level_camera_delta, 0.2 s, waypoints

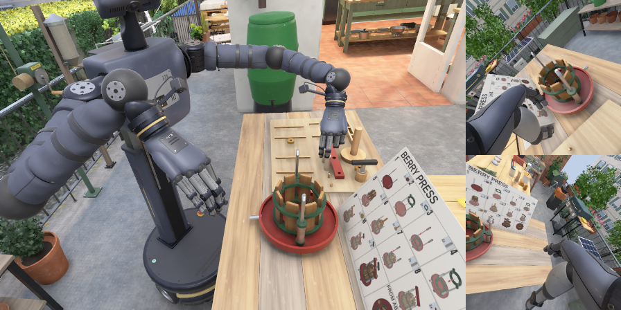R -104 358 376, 0 100 0, 81 0 -58, 96, tips 15 -12 123, 21 106 124, 4 106 125, -13 107 122, -28 104 102. L 249 532 710, -2 100 -2, 29 3 96, 41, tips 14 -19 124, 24 -75 125, 6 -75 126, -10 -40 66, -21 -39 59. Base. Camera 745, -6 59 80, 100 10 0

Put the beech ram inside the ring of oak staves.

R499501500t500500500 L546504547501477500501t500501500i500500500m500500500r500500500l500500500 B500500500
